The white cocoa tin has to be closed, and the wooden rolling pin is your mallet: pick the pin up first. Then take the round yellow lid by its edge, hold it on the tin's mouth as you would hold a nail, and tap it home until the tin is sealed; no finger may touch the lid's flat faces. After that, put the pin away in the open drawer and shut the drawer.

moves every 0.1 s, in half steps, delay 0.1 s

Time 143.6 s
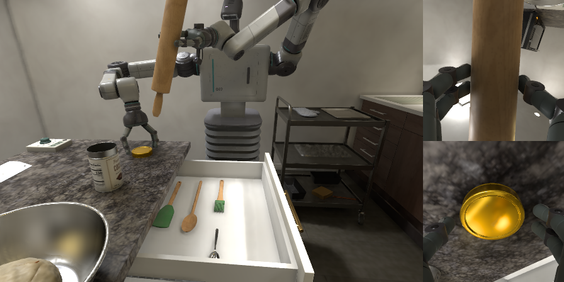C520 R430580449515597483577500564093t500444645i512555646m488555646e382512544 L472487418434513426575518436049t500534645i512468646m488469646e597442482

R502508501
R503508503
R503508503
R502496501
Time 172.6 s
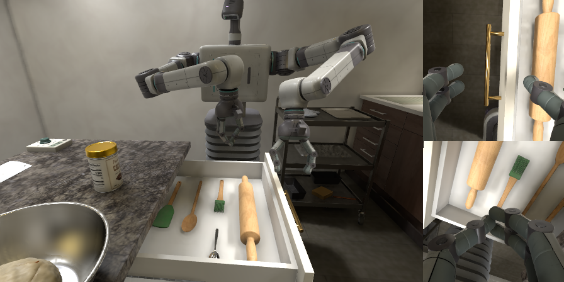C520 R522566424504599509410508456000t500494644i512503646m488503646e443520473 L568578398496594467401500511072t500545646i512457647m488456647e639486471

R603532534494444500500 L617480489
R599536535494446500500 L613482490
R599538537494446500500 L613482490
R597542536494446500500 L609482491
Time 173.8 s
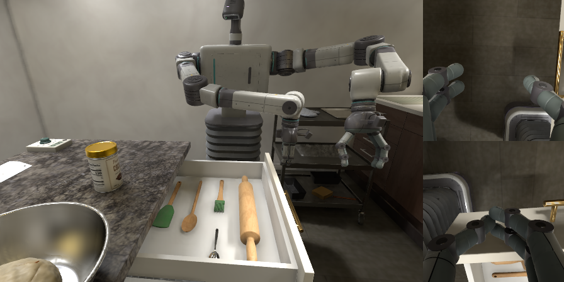C520 R573599442499600500490500401000t500494644i512503646m488503646e485530475 L611572393497595468401500511072t500545646i512457647m488456647e661492489

R462546506500500500500
R446524506500504506500
R434512510500510515500
R424510510500518523500
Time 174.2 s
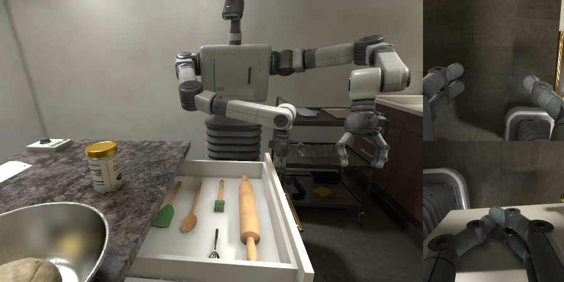C520 R564606443495600500487499401000t500494644i512503646m488504646e479533475 L611572393497595468401500511072t500545646i512457647m488456647e661492489

R406514511500524531500t500501500
R400518513499528535500 L497496503
R396518514498530538500
R398520513496530538500
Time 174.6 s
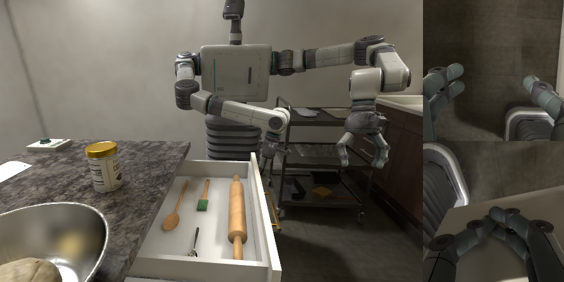C520 R545609445472596501471493405000t500494645i512503646m488503646e474532474 L611572393497595468401500511072t500545646i512457647m488456647e661492489

R402520512493528537500
R402518512493526537500e488512503 L499496502
R400518513492526539500
R400520515490526540500e496498499
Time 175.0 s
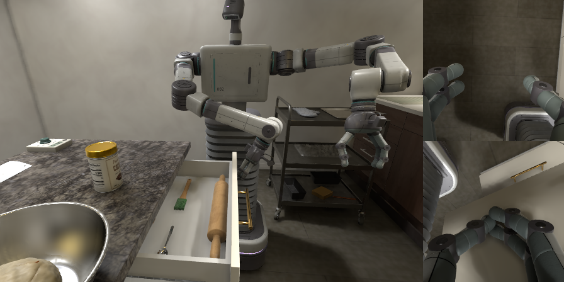C520 R525613447448586504458479412000t500494645i512503646m488501645e471533474 L611572393497595468401500511072t500545646i512457647m488456647e661492489

R400520513488524539500e502476491
R399518511486522539500e508468490
R399518511486520539500e507482496
R399518511483520538500
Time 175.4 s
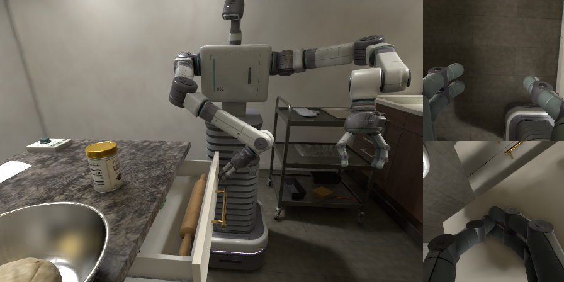C520 R506617449428569506454459422000t500493645i512503646m488501645e471528472 L611572393497595468401500511072t500545646i512457647m488456647e661492489

R400516513483518536500
R398516513486516531500
R398512513488512526500
R395508512493508519500t500501499m500502501
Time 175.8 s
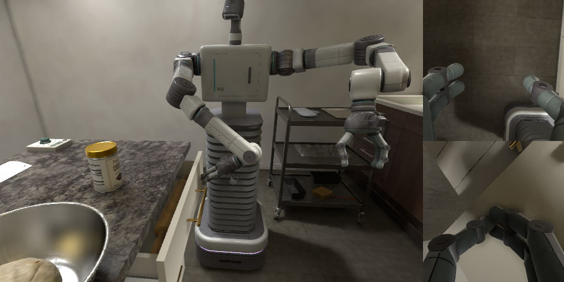C520 R489620451417555508456443431000t500493645i512503646m488500644e469530473 L611572393497595468401500511072t500545646i512457647m488456647e661492489

R400504513
R409500510
R430498509498500501500
R452498507
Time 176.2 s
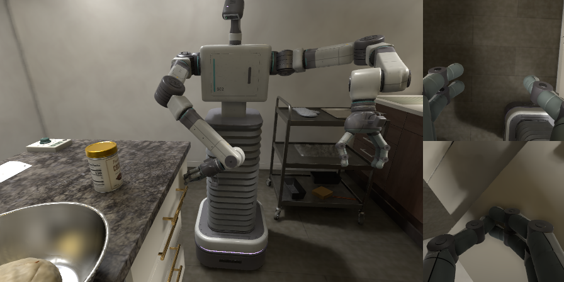C520 R469621453414550509458439433000t500493644i512503646m488501644e455528473 L611572393497595468401500511072t500545646i512457647m488456647e661492489

hold
R492498502t500501500
hold
hold
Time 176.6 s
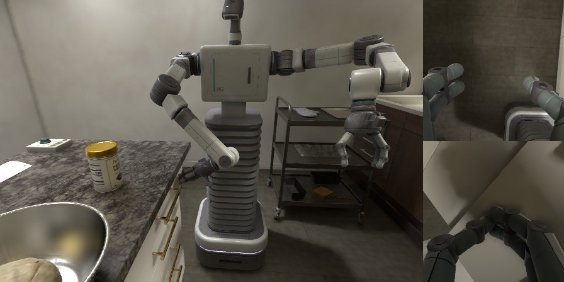C520 R467621453413549508458438433000t500493645i512503646m488501645e453528473 L611572393497595468401500511072t500545646i512457647m488456647e661492489

L497496503
hold
L495496503
L493496504
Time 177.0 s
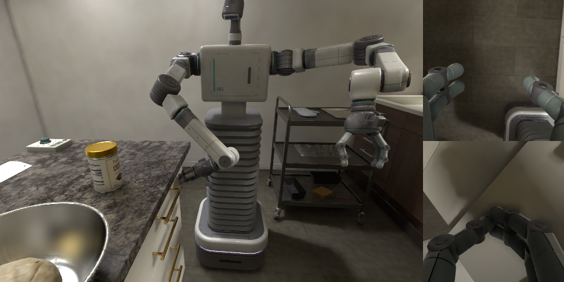C520 R467621453413549508458438433000t500493645i512503646m488501645e453528473 L611572393497595468401500511072t500545646i512457647m488456647e661492489

L495496503
hold
hold
hold
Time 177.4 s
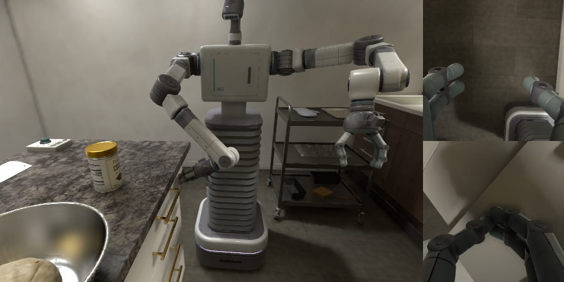C520 R467621453413549508458438433000t500493645i512503646m488501645e453528473 L610572394497595468401500511072t500545646i512457647m488456647e661492489

R494498502
R490498503
R484498502
R481498505
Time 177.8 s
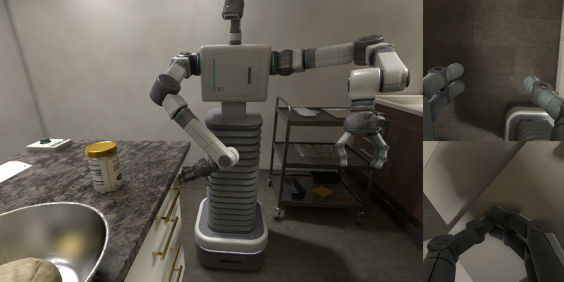C520 R467621453414550508458438433000t500493645i512503646m488500644e453527473 L610572394497595468401500511072t500545646i512457647m488456647e661492489

R479498506t500501499m500503502
R481498505
R483498505
R484498502
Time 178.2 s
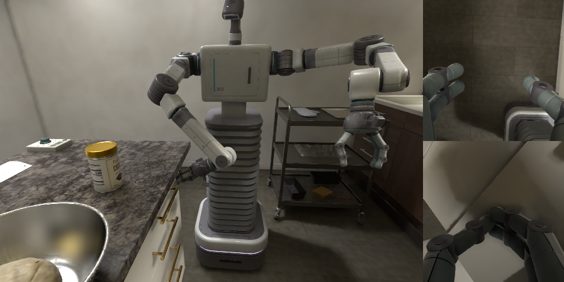C520 R463621453413549509458438433000t500493644i512503646m488502645e450527473 L610572394497595468401500511072t500545646i512457647m488456647e661492489

R486498502
R488498503
R488496503
R486496504t500501500
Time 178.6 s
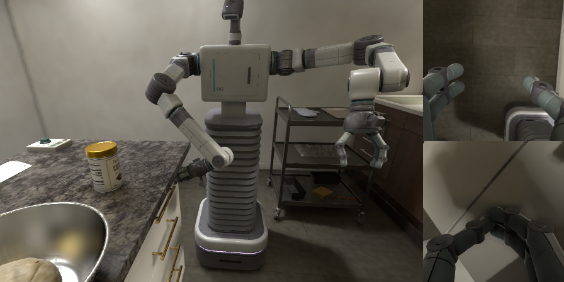C520 R461621453414550508458438433000t500493644i512503646m488502645e448526474 L610572394497595468401500511072t500545646i512457647m488456647e661492489

R485498504
R483500505
R479500506
R499498502 L497496503
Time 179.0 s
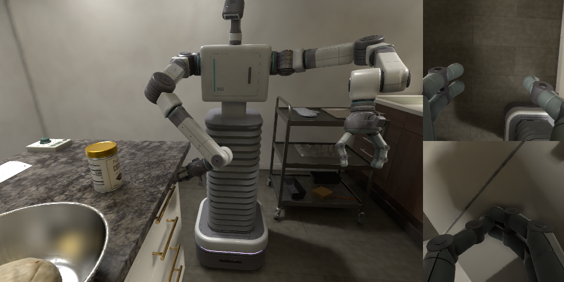C520 R460620453414550508458438433000t500492645i512502646m488499643e447525474 L611572394497595468401500511072t500545646i512457647m488456647e661492489

R499500504
Rt500501499
hold
hold
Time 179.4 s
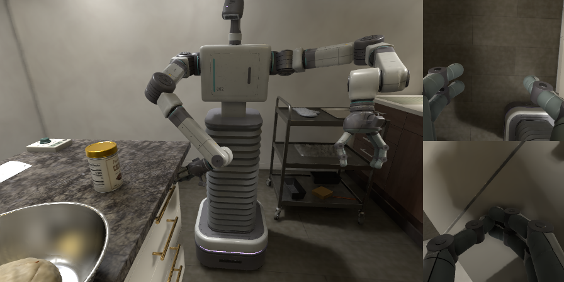C520 R460620453414550508458438433000t500492644i512502646m488500644e448526474 L610572394497595468401500511072t500545646i512457647m488456647e661492489

L499496502
Rt500501500
R511500503t500497500i500504500m500508502
R529500500t500489501i500513501m500517503
R563498495t500483501i500519501m500518501 L499496502
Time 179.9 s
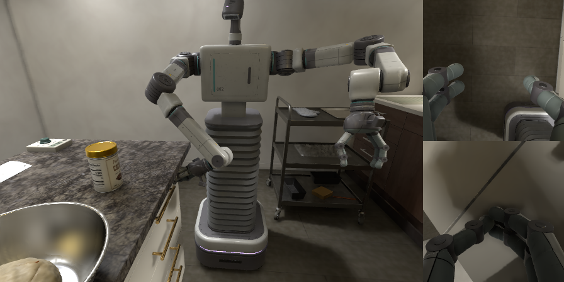C520 R462621453413549508458438433000t500491644i512504646m488504645e450527473 L610572394497595468401500511072t500545646i512457647m488456647e661492489

R589494492i500517501m500517501
R609490491
R609486491m500506500
R595482491m500502500
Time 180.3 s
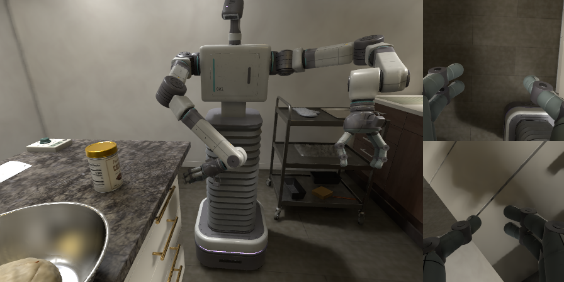C520 R478620452413549509458438433028t500476645i512521647m488522647e462529473 L610572393497595468401500511072t500545646i512457647m488456647e661492489

R571484495
R545488496t500501500m500499500
R520492499
hold
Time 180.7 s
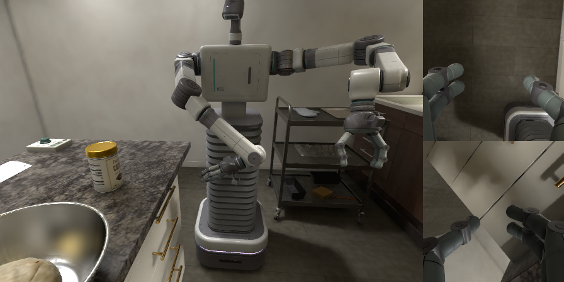C520 R494617450413549509458438433031t500475645i512523647m488523647e476531474 L610572394497595468401500511072t500545646i512457647m488456647e661492489

hold
hold
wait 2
R496498501 L501498504
R494498502
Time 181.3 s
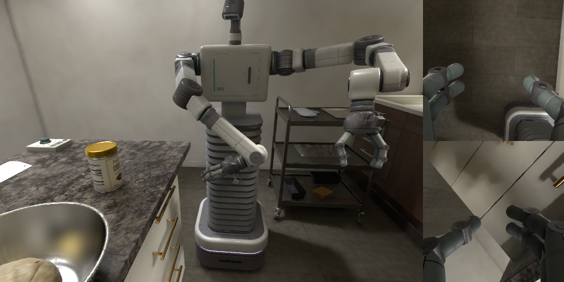C520 R495617450413549508458438433030t500476645i512523647m488523647e476531474 L610572394497595468401500511072t500545646i512457647m488456647e661492489

hold
hold
hold
hold
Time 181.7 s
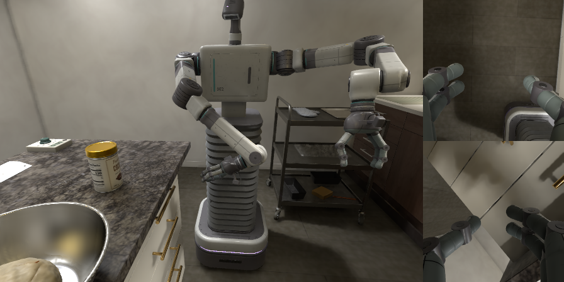C520 R494617450413549508458438433030t500476645i512523647m488523647e475531474 L611572394497595468401500511072t500545646i512457647m488456647e661492489

hold
hold
hold
hold
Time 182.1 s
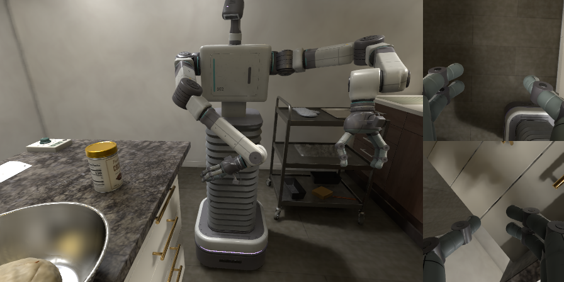C520 R494617450413549508458438433030t500476645i512523647m488523647e475531474 L611572394497595468401500511072t500545646i512457647m488456647e661492489

hold
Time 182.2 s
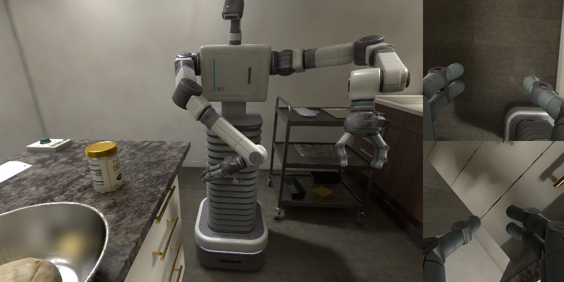C520 R494617450413549508458438433030t500476645i512523647m488523647e475531474 L611572394497595468401500511072t500545646i512457647m488456647e661492489

hold
hold
hold
L499496502
done
